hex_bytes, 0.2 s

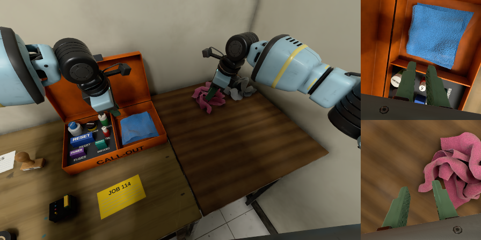R 116 404 492, -29 95 16, 35 -5 94, 34. L -211 374 373, 3 96 27, 37 24 -90, 16. Base. Head -6 49. Camera 1306, 0 75 66, 100 0 0

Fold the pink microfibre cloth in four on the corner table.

6C89548507C281294BB05800800800800800800D9B800800800800800
